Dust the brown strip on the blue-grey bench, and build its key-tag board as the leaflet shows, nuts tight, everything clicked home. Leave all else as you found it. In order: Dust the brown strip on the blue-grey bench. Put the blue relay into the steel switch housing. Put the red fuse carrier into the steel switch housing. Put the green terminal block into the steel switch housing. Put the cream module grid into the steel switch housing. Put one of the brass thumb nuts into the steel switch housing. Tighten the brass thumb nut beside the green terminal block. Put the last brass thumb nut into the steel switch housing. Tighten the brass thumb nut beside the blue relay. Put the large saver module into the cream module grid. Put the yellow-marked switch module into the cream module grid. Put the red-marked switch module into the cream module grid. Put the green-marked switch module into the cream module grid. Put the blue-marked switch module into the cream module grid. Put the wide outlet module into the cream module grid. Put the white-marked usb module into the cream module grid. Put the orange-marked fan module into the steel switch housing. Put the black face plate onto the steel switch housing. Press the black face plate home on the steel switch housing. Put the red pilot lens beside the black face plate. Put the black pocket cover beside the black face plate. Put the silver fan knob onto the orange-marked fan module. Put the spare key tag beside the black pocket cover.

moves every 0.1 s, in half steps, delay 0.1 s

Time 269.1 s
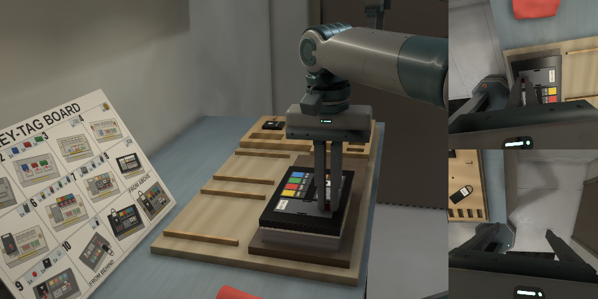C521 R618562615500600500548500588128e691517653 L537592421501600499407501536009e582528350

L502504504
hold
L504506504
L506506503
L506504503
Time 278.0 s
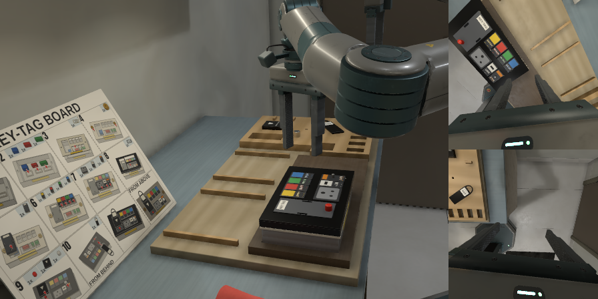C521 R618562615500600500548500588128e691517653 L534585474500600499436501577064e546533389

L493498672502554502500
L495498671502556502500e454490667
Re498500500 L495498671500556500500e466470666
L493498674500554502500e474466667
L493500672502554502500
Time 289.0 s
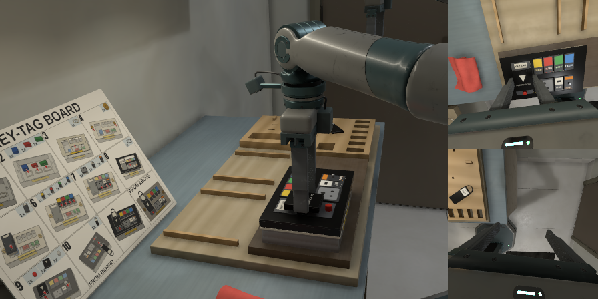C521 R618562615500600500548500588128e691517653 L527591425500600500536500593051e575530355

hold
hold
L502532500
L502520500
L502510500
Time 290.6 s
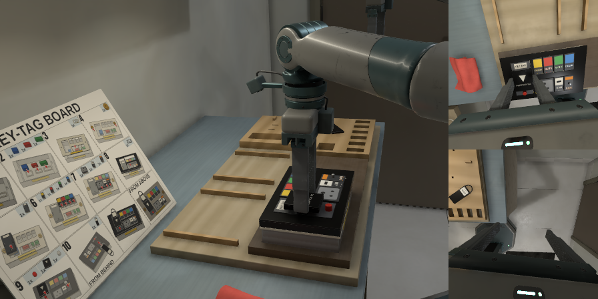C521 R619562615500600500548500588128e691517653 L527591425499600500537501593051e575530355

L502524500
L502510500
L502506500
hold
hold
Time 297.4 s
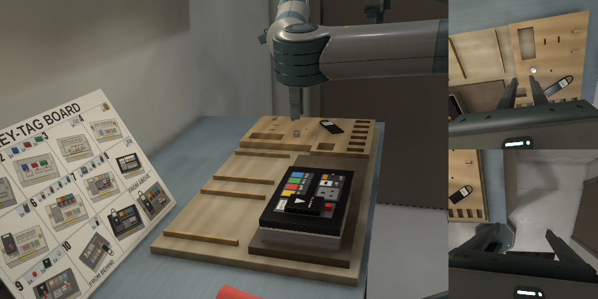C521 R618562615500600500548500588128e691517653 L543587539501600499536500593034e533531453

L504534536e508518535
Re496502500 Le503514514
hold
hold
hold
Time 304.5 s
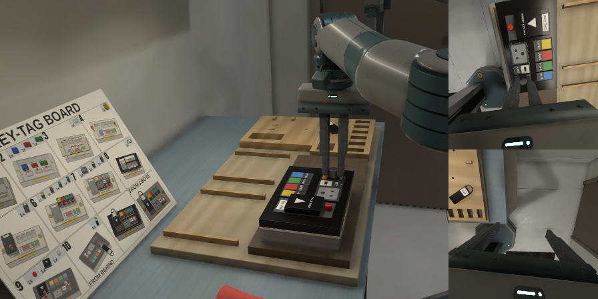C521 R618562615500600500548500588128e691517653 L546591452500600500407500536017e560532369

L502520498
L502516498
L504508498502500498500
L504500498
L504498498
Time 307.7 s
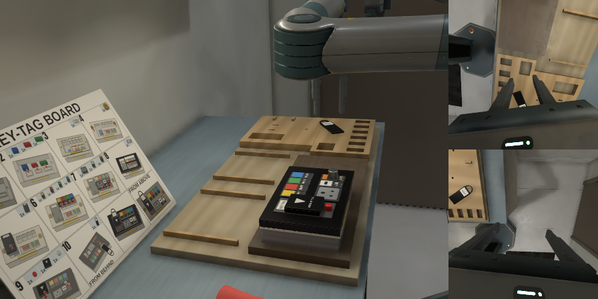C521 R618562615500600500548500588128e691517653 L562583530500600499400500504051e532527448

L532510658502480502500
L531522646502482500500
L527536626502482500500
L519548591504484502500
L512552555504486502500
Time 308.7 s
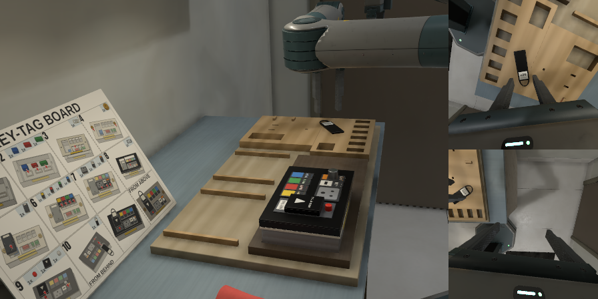C521 R618562615500600500548500588128e691517653 L570593565500600500401500485051e542532485

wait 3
L500498496
hold
hold
L500526496500498500500
L499552494498496500500
L501562494
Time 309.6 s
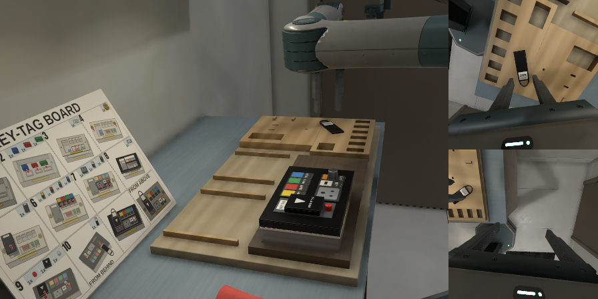C521 R618562615500600500548500588128e691517653 L569594565500600501401500485051e541532484

L500550496
L502530496
hold
hold
hold
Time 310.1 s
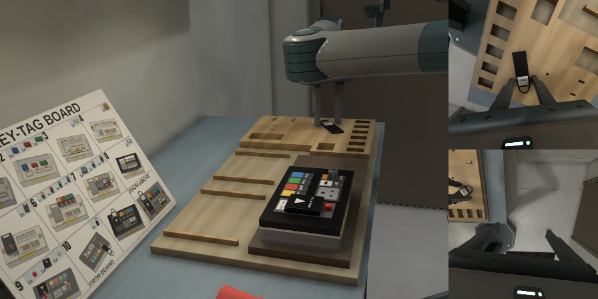C521 R618562615500600500548500588128e691517653 L569603564500600499401500483051e542538484

hold
L500498498502500500469
hold
hold
L502498498500500500500
hold
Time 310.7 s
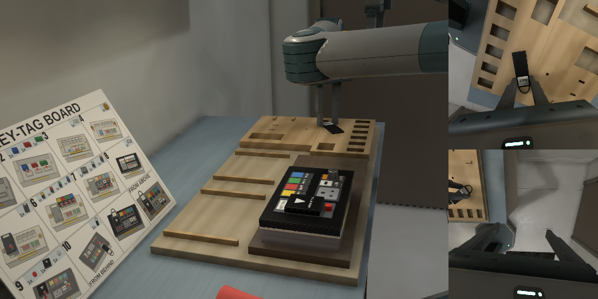C521 R618562615500600500548500588128e691517653 L569603564500600500401500483034e541538484

hold
L500480498
L500460496500498500500
L492430485500494500500
L484414465500486500500e485444473
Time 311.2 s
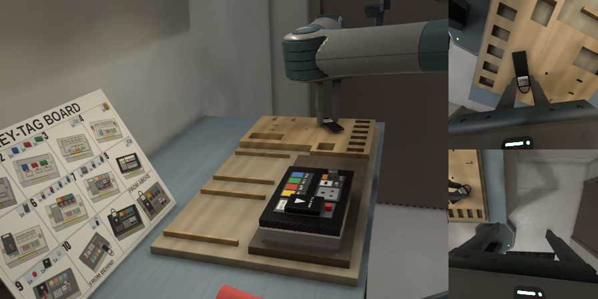C521 R618562615500600500548500588128e691517653 L569600564500600500401500483034e541537484

L465412429500480500500
L445424395500476500500
L430448366500474500500
L423470353498472498500
L422486347498468498500
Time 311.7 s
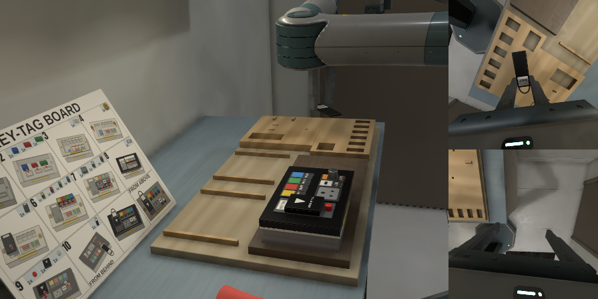C521 R618562615500600500548500588128e691517653 L560586547499600501405500469034e536527469

L422494347498468498500
L422498345498466500500
L420498345498466500500
L420498345498464500500
L420498345500464500500
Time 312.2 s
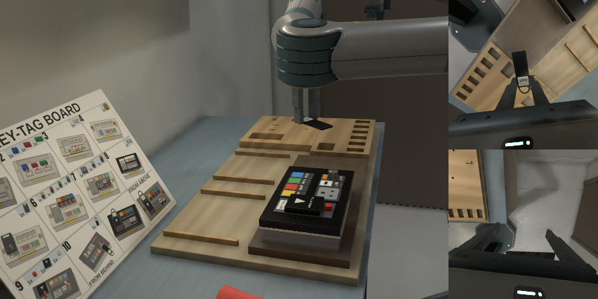C521 R618562615500600500548500588128e691517653 L544585517500600500415500448034e532528437

L420500345500464500500e531500346
L420500345500464500500
L420498347498464500500
L420496347498464500500
L420498347498464500500
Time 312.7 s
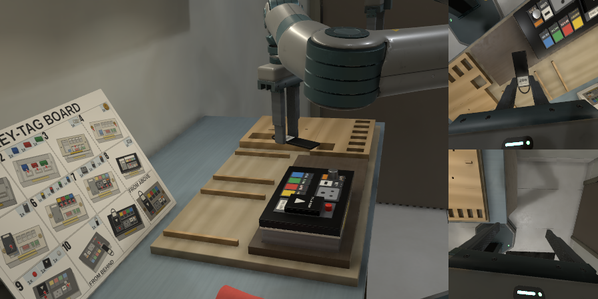C521 R618562615500600500548500588128e691518653 L527585486500600501430501428034e538528405

L420498347498466500500
L422500347498466502500e555498402
L422500347498468502500
L425504351498470502500
L428508358500472500500
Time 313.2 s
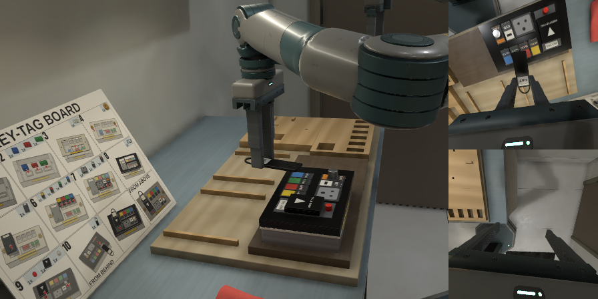C521 R618562614500600500548500588128e691517653 L511585456500600500449500414034e549529383

L438516382500474500500
L452524406498478502500
L472528442498486502500
L487528471
L497518492
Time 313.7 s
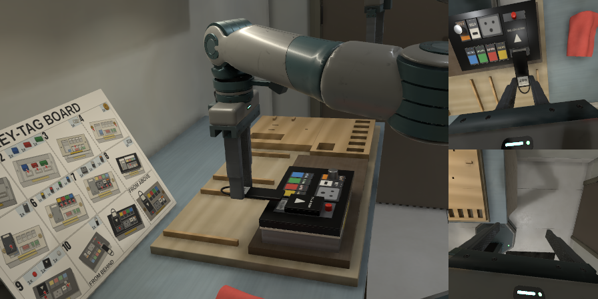C521 R618562614500600500548500588128e691517653 L500589435500600500463500407034e557530373

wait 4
L502498500
hold
L502498502
hold
hold
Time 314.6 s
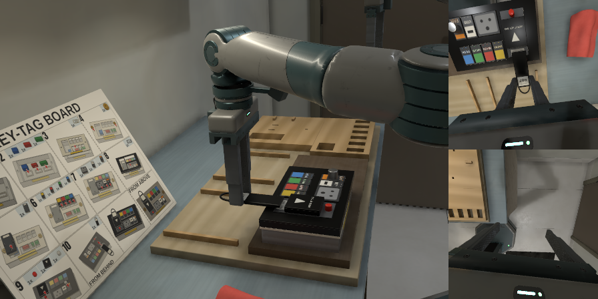C521 R618562614500600500548500588128e691517653 L500591435500600500464500407034e557531372

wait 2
L504500502
L506502503
L516502500
L522500496
L521498492
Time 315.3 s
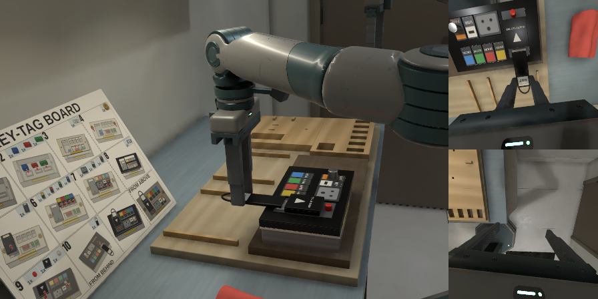C521 R618562614500600500548500588128e691517653 L501592435500600500464500407034e557531372

L514498495
hold
hold
hold
hold
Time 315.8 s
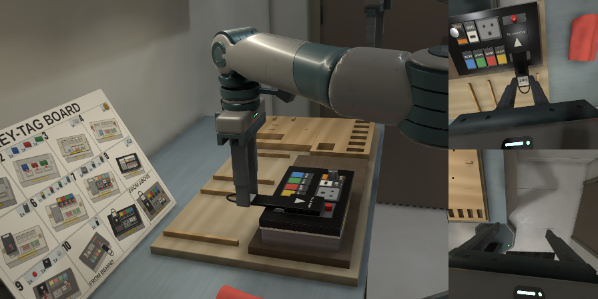C521 R618562614500600500548500588128e691517653 L503592434500600500464500407034e559531370

L519498492
L535498486
L550498481
L552496481
L549496483
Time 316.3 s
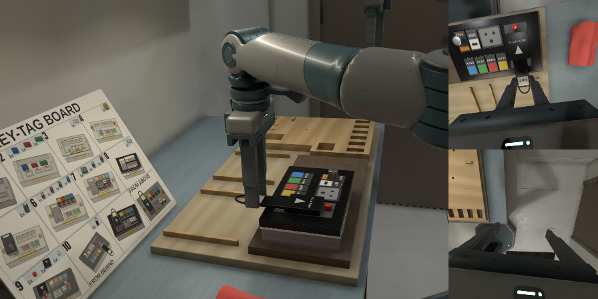C521 R618562614500600500548500588128e691517653 L508592432500600500464500407034e561531367

L543498484
L535498488
L527498489
L518498494
hold
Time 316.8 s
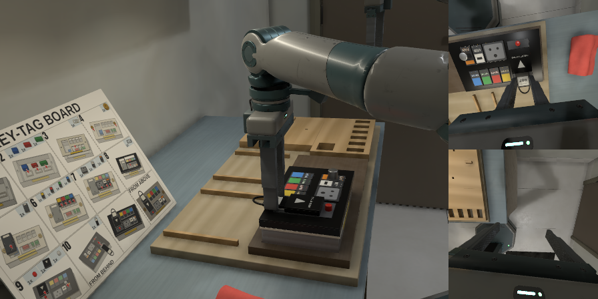C521 R618562614500600500548500588128e691517653 L515592430500600500464500407034e566531362

hold
hold
L504498500500500500511
hold
hold
hold
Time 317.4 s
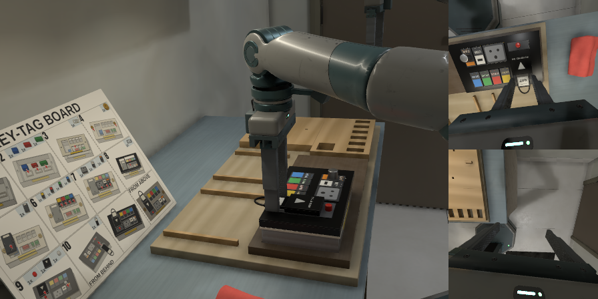C521 R618562614500600500548500588128e691517653 L516592429500600500463500407045e567531362

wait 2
L502472500
L502444500
L502406500
L502380500e487472513
L500364498e484464518
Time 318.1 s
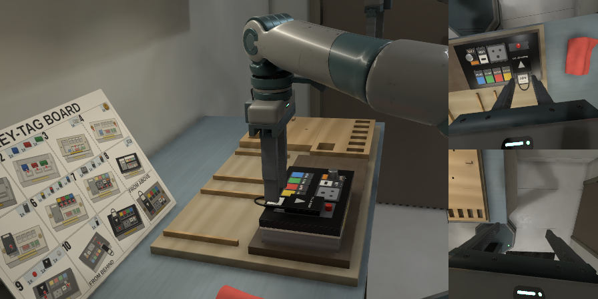C521 R618562614500600500548500588128e691517653 L515585429500600500463500407045e567530362

L496362498500500500540
L489386495500500500540
L483418492500500500540
L487454491498500500514
hold
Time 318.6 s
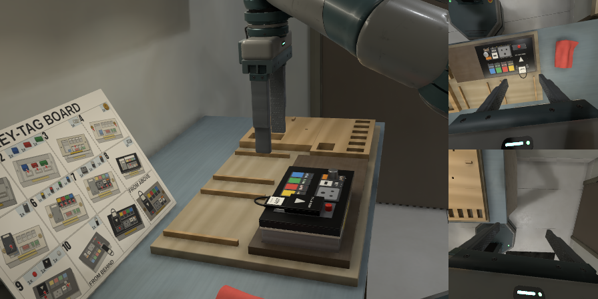C521 R618562615500600500548500588128e691518653 L514561429500600501464501407085e563523366

hold
L502496500500500500500
hold
hold
hold
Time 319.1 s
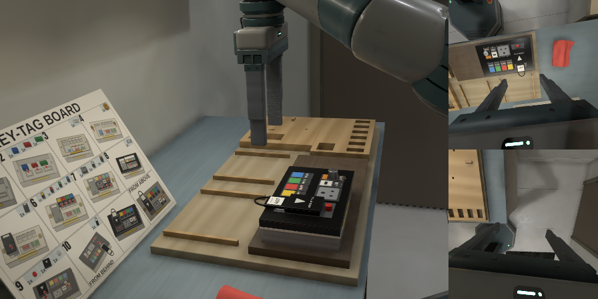C521 R618562614500600500548500588128e691518653 L513559428500600500463500407090e563523366

hold
hold
L502498500
hold
hold
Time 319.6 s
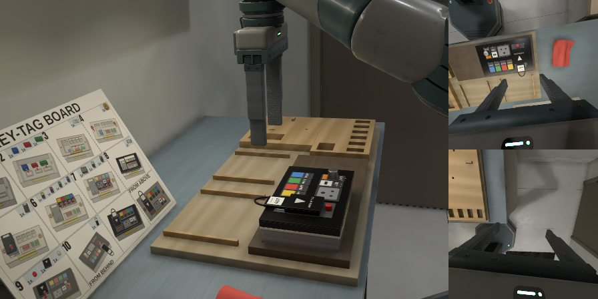C521 R618562614500600500548500588128e691518653 L513559428500600500463500407090e563523366

done
